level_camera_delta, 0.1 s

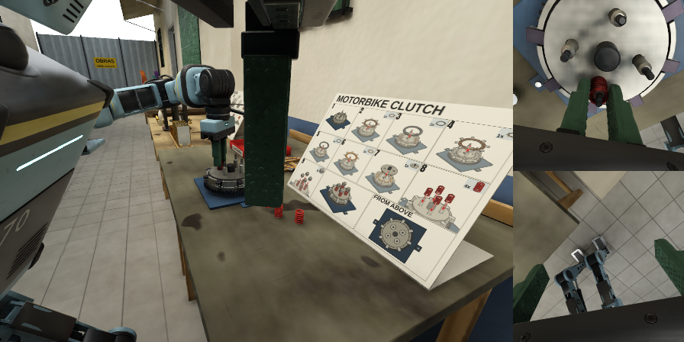R -4 54 60, 0 100 0, -14 0 -99, 110. L -102 226 654, -1 100 0, -35 -1 -94, 18. Base. Camera 307, 0 36 93, 100 -1 0

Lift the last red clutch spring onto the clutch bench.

R500500500 L500491500500500500489
